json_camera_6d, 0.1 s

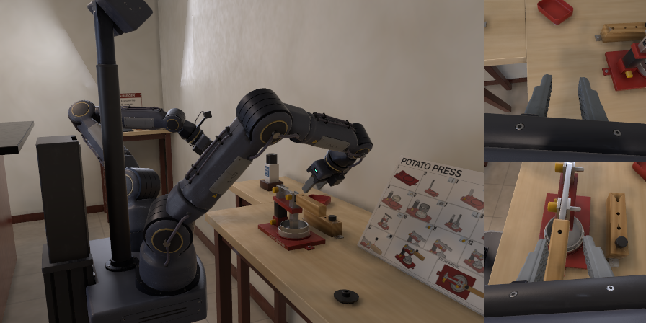R 205 72 1209, -34 55 76, 84 -19 51, 42. L -64 -12 1505, 76 58 28, 21 19 -96, 31. Base. Camera 500, -2 -98 -20
{"right": {"position": [0.205, 0.072, 1.209], "rotation": [-0.422, -0.813, 0.402, 0.841, -0.186, 0.508], "gripper": 0.042}, "left": {"position": [-0.064, -0.012, 1.505], "rotation": [0.612, -0.790, -0.017, 0.214, 0.186, -0.959], "gripper": 0.031}, "base": [0.000, 0.000, 0.000]}

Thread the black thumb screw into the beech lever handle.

{"right": {"position": [0.215, 0.062, 1.222], "rotation": [-0.601, -0.732, 0.322, 0.702, -0.289, 0.651], "gripper": 0.042}, "left": {"position": [-0.064, -0.012, 1.506], "rotation": [0.613, -0.790, -0.018, 0.214, 0.188, -0.959], "gripper": 0.031}, "base": [0.000, 0.000, 0.000]}
